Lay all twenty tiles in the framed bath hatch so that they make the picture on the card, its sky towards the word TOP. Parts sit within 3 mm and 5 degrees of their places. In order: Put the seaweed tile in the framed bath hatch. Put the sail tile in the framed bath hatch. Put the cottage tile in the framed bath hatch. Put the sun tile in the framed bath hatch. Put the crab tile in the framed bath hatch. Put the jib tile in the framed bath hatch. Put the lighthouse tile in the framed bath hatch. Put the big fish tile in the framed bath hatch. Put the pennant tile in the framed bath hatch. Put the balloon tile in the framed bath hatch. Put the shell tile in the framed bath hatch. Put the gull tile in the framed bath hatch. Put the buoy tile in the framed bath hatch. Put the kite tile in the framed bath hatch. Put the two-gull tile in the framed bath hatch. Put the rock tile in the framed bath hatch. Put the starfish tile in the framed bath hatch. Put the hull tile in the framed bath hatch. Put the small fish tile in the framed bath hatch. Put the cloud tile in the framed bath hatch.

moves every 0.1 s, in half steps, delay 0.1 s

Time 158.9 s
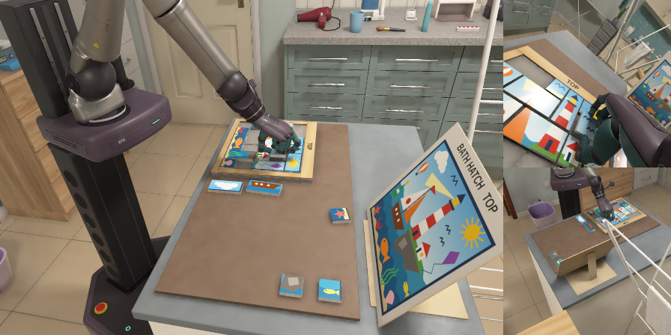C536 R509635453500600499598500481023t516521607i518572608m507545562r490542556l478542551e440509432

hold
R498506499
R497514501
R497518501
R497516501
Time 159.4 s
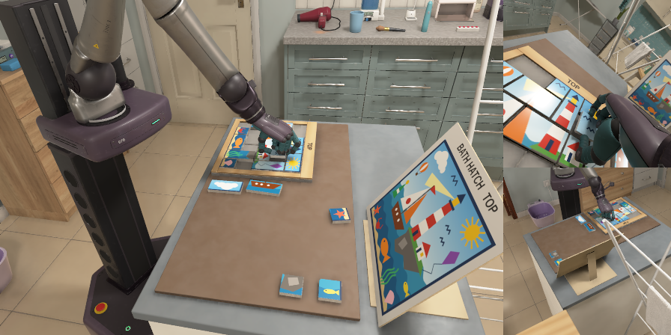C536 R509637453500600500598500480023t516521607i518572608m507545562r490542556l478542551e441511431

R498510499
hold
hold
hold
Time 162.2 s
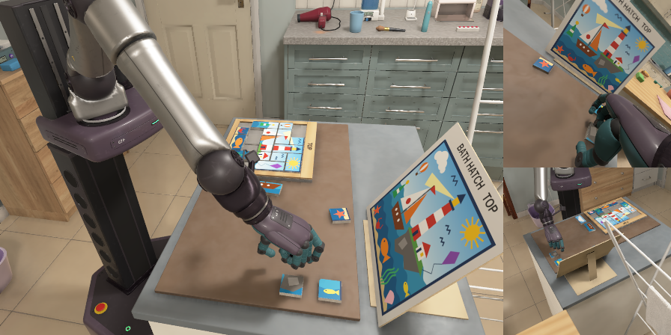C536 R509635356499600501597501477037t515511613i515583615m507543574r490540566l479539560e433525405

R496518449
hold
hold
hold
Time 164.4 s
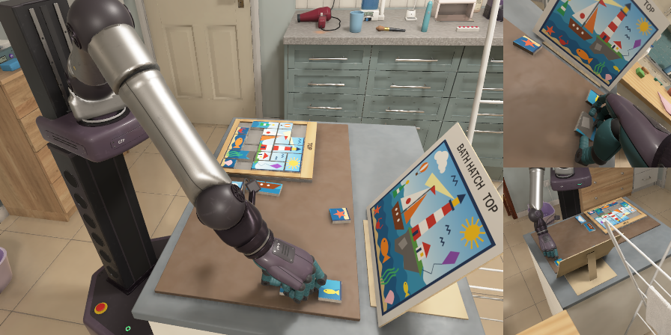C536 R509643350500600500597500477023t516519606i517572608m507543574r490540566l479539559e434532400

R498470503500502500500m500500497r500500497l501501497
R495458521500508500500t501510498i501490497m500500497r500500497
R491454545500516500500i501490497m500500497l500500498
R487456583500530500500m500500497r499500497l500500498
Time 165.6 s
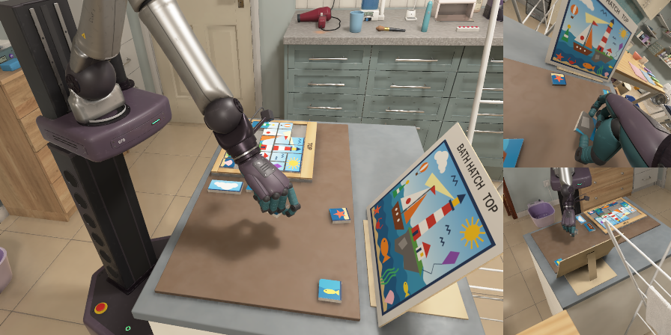C536 R503630398502600500567499425022t517521607i517572608m507544563r490541557l478541551e439504443

R459504682499568504500
R460502683502568504500
R463502683502568504500
R463502683502568504500
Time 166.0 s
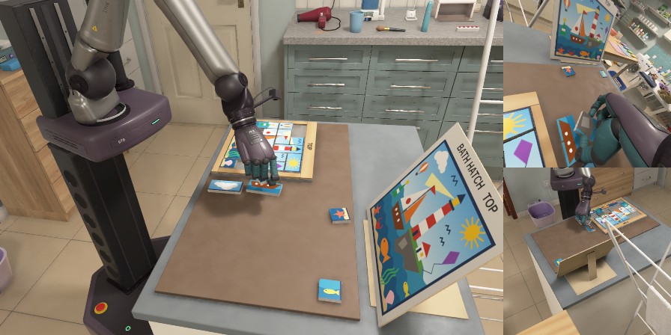C536 R497630426502600500535499406023t517521607i517572608m507545563r490542556l478542551e440503456

R465504684501566503500
R467512673501562503500
R470520658501558503500e544536566
R477526627502546501500
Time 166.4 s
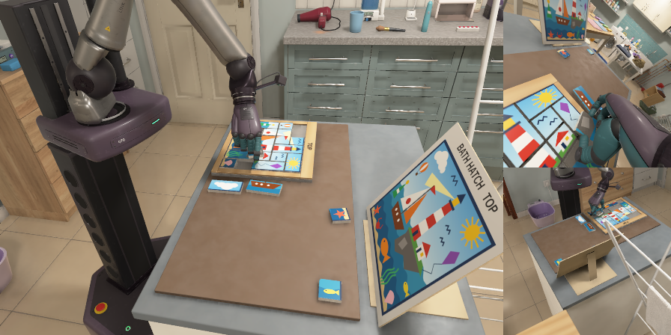C536 R493631450501600499504499400023t517521607i517572608m507545563r490542556l478542551e443505464

R483526592502534501500
R491518557502520501500
R495510528
hold
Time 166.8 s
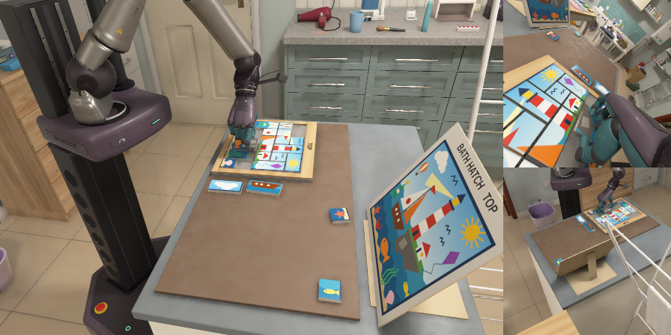C536 R490635468500600499482499402023t517521607i517572608m507545563r490542556l478542551e449510472

hold
hold
hold
hold
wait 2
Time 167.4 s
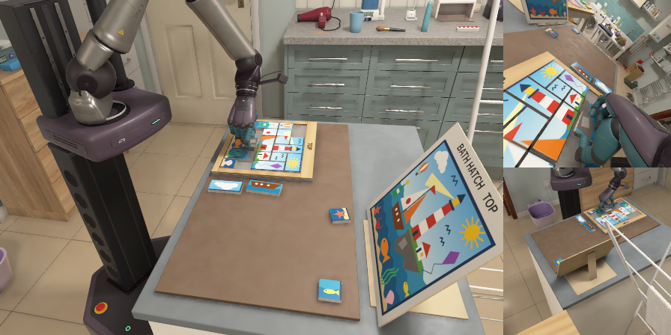C536 R490635468500600500481500402023t517521607i517572608m507545563r490542556l478542551e450510472

R497500498
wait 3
R496506499
R496512499
R496516499
R497516501
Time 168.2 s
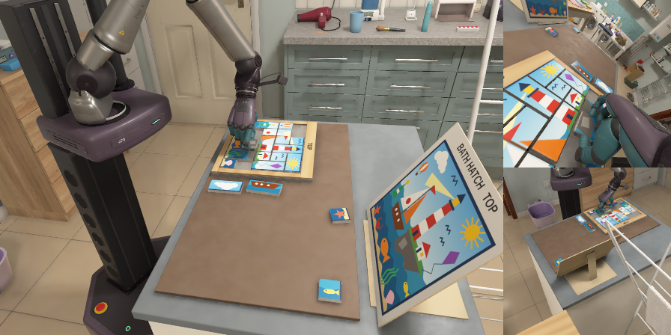C536 R489637468500600500481500402023t517521607i517572608m507545563r490542556l478542551e450511472

hold
hold
hold
R498500499t499508498i501492498r500501500
Rt500503499i501497499
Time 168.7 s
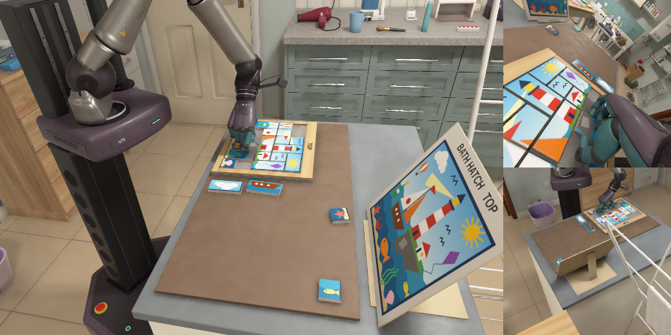C536 R489638468500600500481500402023t517521607i517572608m507545563r490542556l478542551e451512473

R498498499t500499500i500501500r500499500
R497494498t498497500i499503500r500499500
R497486498t499495500i499505500
R498474496t497489508i499509506m500499505r500499504l500498504
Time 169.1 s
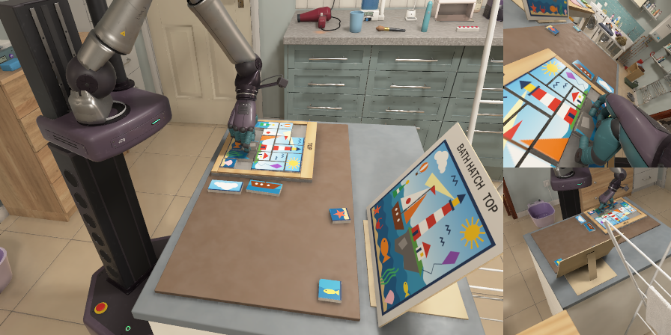C536 R489638468500600500481500402028t515517607i516575608m507545563r491542556l478542551e451512472

R508464484t500493506i499508507m500498507l500499503
R521458466500496500500t500497503m500498507r500499507l501498505
R545460434500494500500t501500500i500501501m500500506
R562468405500492500500m500500504r499500504l500500502
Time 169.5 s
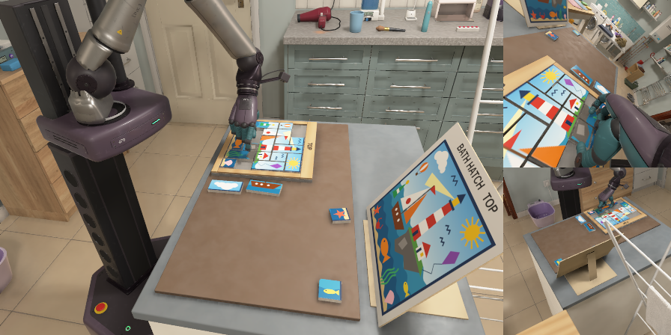C536 R492632464500600500482500402037t515511613i515583615m507543571r491540563l479539556e448509469

R582478379500490500500m500500503l500500502e510506453
R592488364501488498500r500500502e519516450
R597494358499488497500l500500502
R597498353498488499500l500500502
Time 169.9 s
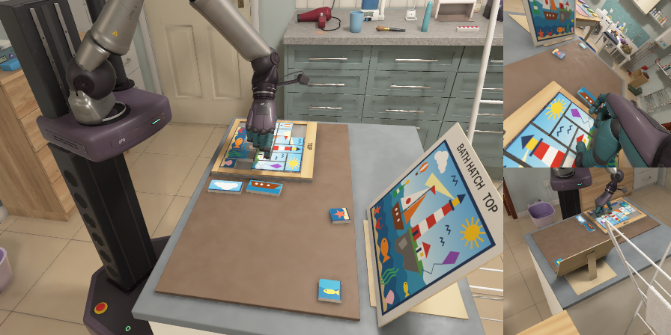C536 R506630444500600501488501401037t515511613i515583614m507543574r490540566l478539558e451511461

R598502352498488499500
R599508350498486499500
R599516350499486497500e545560434
R598522352499488497500e546570432
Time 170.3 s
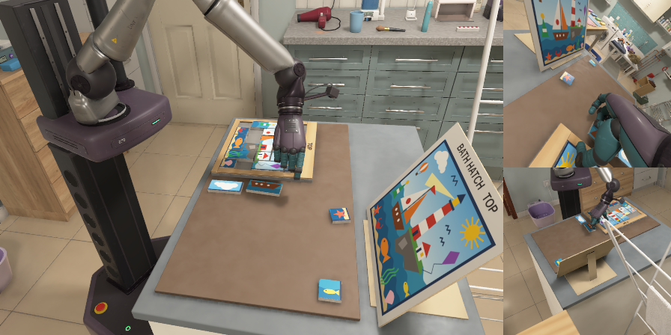C536 R523631421499600500495500400037t515511613i515583614m507543574r490540566l478539559e457518450

R593526360499488497500e547578435
R584528373498490499500
R566528400498490499500
R547526428
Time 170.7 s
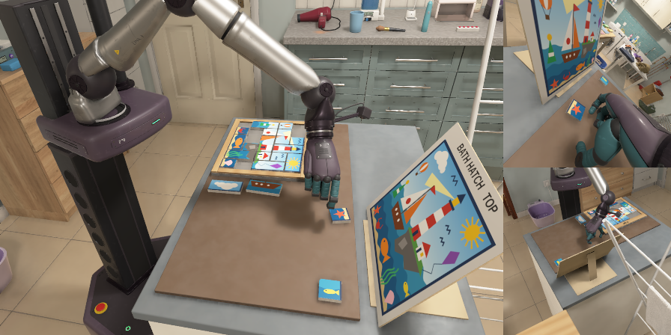C536 R536635400499600500500500400037t515511613i515583614m507543574r490540566l478539560e463530440

R526518458499496497500
R512510479
hold
hold
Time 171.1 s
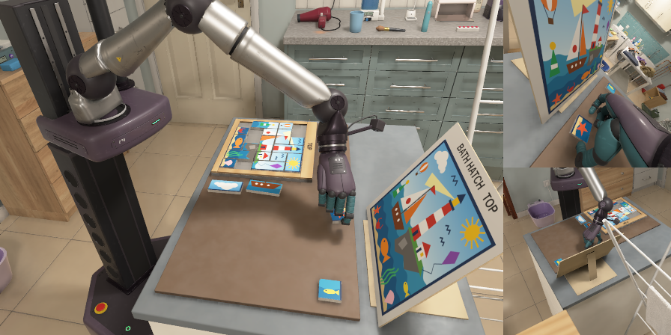C536 R540637395500600500502500400037t515511613i515583614m507543574r490540566l478539560e465535437

hold
R497520501t500504495i500495493
R496536502t501505494i501495493
R496536502t501505495i501496495
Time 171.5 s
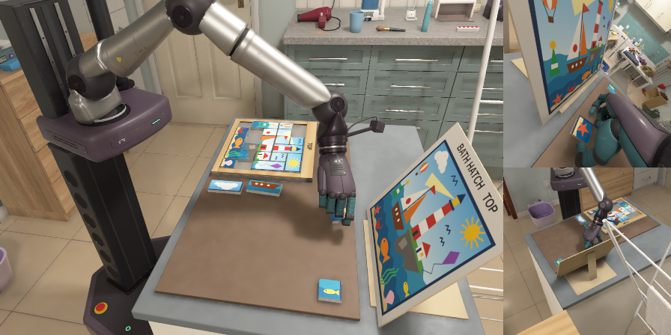C536 R540640395500600500502500400031t516514609i516578608m507543574r490540566l478539560e466536437

Rt501504498i501496499
Rt500504499i500495500
Rt500505499i500495500
Ri500495500
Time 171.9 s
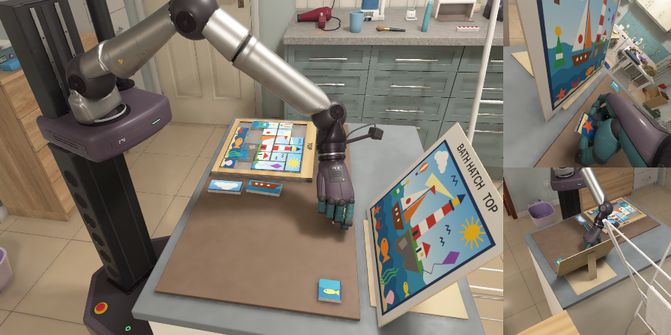C536 R540643395500600500502500400024t516519607i516573608m507543574r490540566l478539560e467538437

Rt500500499i500499500
R497498501t501503499i501496498m500500498r500500498l501500499
R497494501t500507499i501492497m500500497r500500497l501500497
R497482501t500509499i501491497m500500497
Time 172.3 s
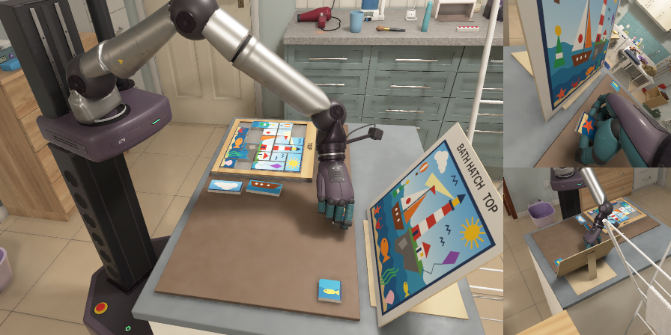C536 R540643395500600500502500400023t517520606i517572607m507543572r490540564l479539558e467538437

R496468502500498500500t500509498m500500497r500500497l501500497
R489458517500486500500t501510497i501490497m500500497r500500497
R479454539500470500500m500500497r500500497l500500498
R461456572500444500500m500500497r500500497l500500498e450410531
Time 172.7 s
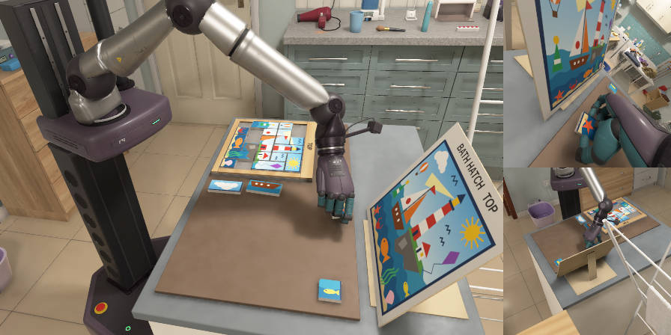C536 R539637397500600500508500400022t516521606i517572607m507543568r491540561l479540555e464532438

R445460605500418500500
R429466633500398500500i502490497m500500497r500501497l500501498
R421472649500386500500
R422482643502392501500
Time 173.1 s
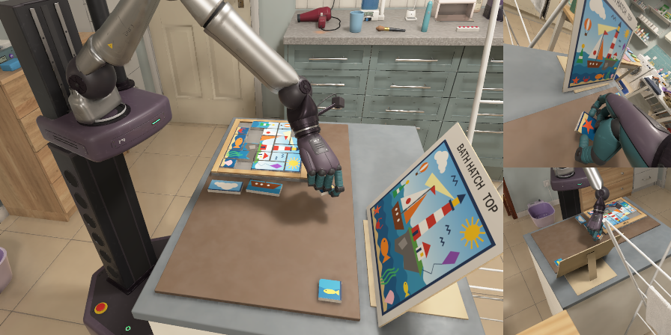C536 R530632415501600499555498416022t517521606i517572608m507543565r491541558l479540553e453515445

R430490629502404501500m500501498r499501499l500501499e444438551
R437496614503414502500e455456535
R438500610503416502500e452468485
R434502612503412502500r500501499l500501499e448478434
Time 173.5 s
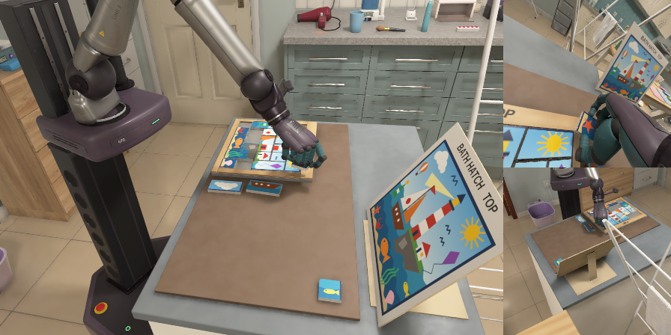C536 R521630435500600499589499454022t517521606i517572608m507544563r490542557l478541552e444506450

R432500618502406501500e448490402
R429498633502396501500e450502391
R426494648501386498500e459514393
R422494657501376498500
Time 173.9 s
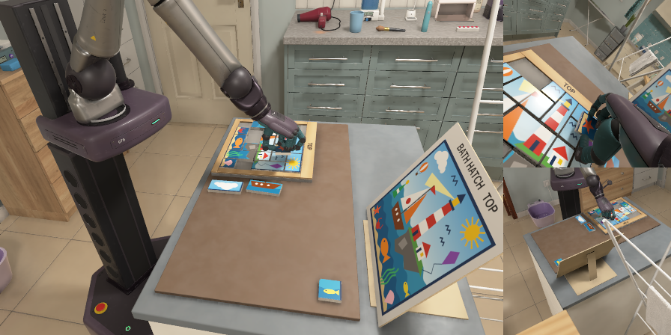C536 R509631455499600499600501507022t517521606i517572608m507544563r490542556l478542551e436506435

R419492662502372497500
R418494664504372498500
R417498661504374498500
R421508652503380499500
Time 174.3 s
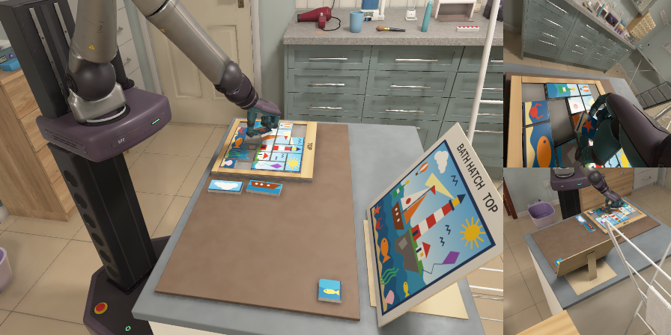C536 R496631481499600499572501569022t517521606i517572608m507544563r490542556l478542551e436510426

R430516639503390499500
R445522610503412499500
R461522582503436499500
R476516549503462499500
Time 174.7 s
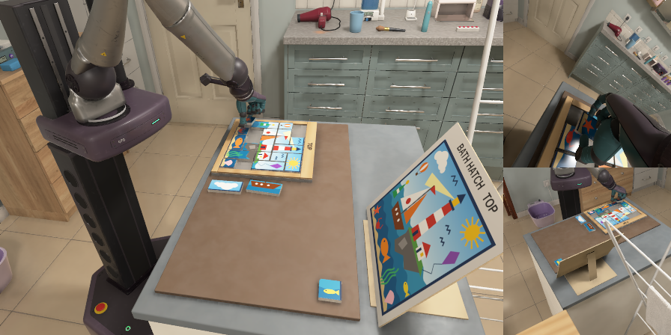C536 R487634500500600499528501596022t517521606i517572608m507544563r490542556l478542551e446516427

hold
hold
hold
hold
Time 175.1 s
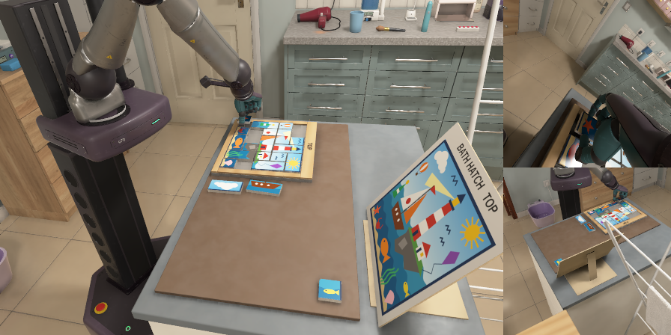C536 R486635504500600500520500598022t517521606i517572608m507544563r490542556l478542551e448518428

hold
R497506498
R497512498
R495516497
R496516499500498500500
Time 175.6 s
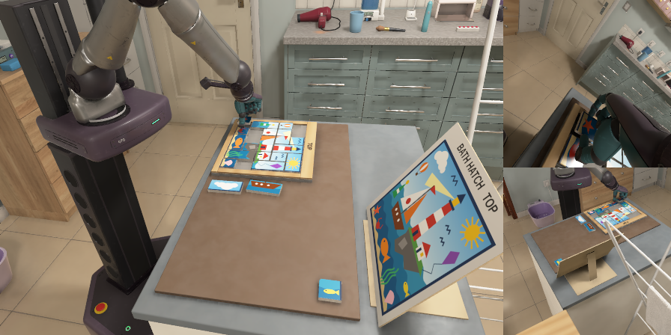C536 R485637503500600500520500598022t517521606i517572608m507544563r490542556l478542551e449520427

hold
hold
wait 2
Rt500505499i500494498
R498496499t500499500i500499500
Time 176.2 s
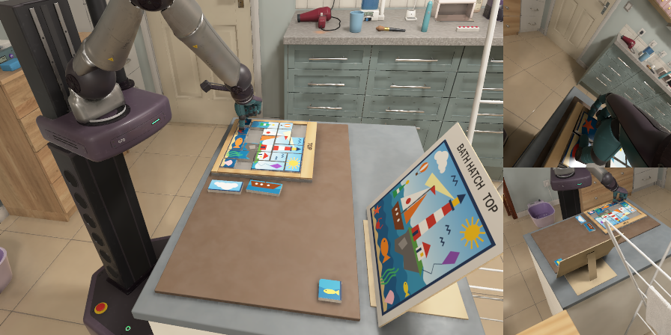C536 R485638503500600500519500598022t517521606i517572608m507544563r490542556l478542551e450521427

Rt500498500i500502500
R498494499t498496500i500504500
R497484501t499492505i499510506m500499503r500499502l500499501e490484510
R497474498498502499500t499492507m500499506r500497503l501498505e482476509
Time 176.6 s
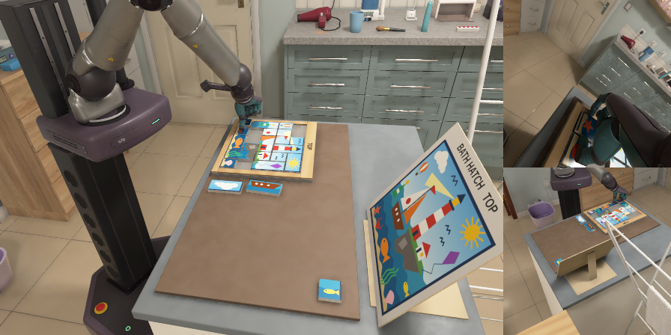C536 R485638503500600500519500598028t515517607i517575608m507544563r490542556l478542551e450520427

R498464482498512499500t500495505i499506505m500499507r500499506l500499503e464466502
R501460460500528500500i499501501m500500506r500499504l501498505e447460488
R504462423500552500500m500500505r500500503l500499504
R508468392500574500500r500500502
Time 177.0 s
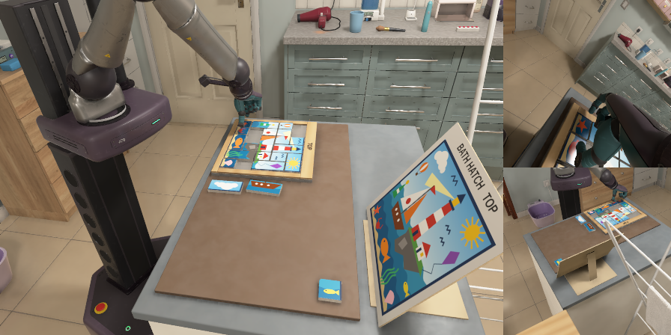C536 R486633500500600500527500596037t515511613i515583614m507543571r490540562l479540556e442514427

R510480364500592500500r500500502l500500502
R511490348498602499500m499500501r500500502
R510498350491602503500r500500502
R509500361483596510500r500500502l501500501
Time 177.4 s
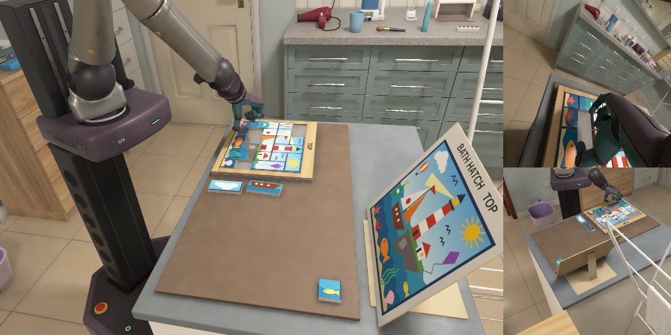C536 R488630479500600500569500572037t515511613i515583614m506543574r490540564l478539559e428508422

R510500379478586514500
R511498401477572513500
R511494420479560510500
R510494432479550505500
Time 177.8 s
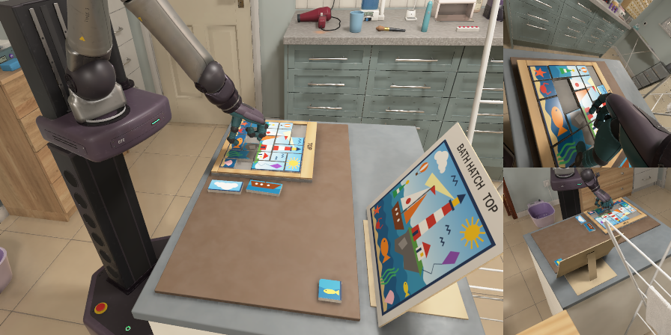C536 R489631460490599492594512533037t515511613i515583614m506543574r490540566l479539560e427499441

R509494436481546504500
R508496438481544504500
R507502440479544505500
R507506440477544506500
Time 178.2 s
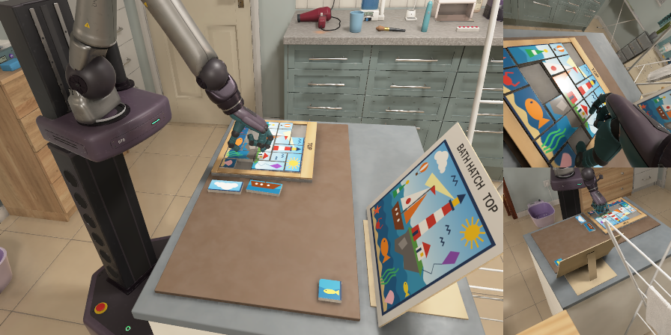C536 R490630449484598486598518506037t515511613i515583614m506543574r490540566l479539560e431497461

R510510439475544505500
R510510439472542505500e550560662
R510512442469540510500
R510516446464536514500
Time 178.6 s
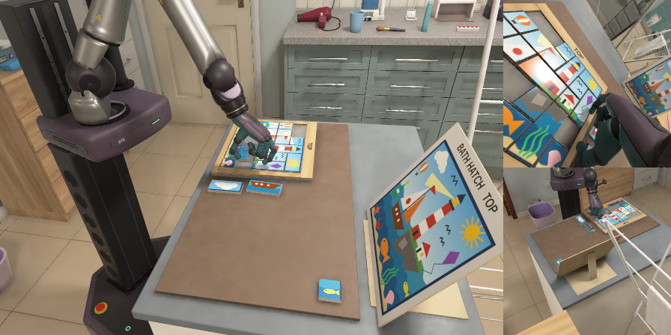C536 R491632441476595480596520483037t515511613i515583614m506543574r490540566l479539560e437502479

R509510462469526513500
R506502480478516507500
R503498492489506502500
hold
